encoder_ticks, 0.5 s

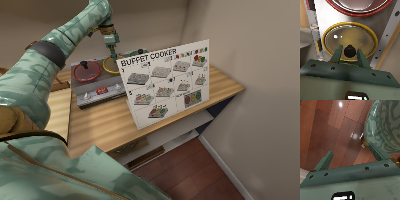R joints 30 32 -122 56 -135 22 -118, 83 -323 407, -26 0 -97, -1 100 0, 110. L joints 88 56 -57 65 126 -138 -166, 552 498 1002, 0 0 -100, 66 75 0, 44. Torso joints 278. Base. Head 30 50. Camera 158 39 1308, 56 32 -77, 50 -87 0
2385,2414,664,2689,510,2301,709,110,3050,2690,1397,2784,3481,481,164,44,278,0,0,2048,2390,2617

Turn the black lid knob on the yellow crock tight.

2384,2413,664,2688,511,2300,709,110,3098,2705,1313,2784,3493,534,604,44,278,0,0,2048,2390,2617
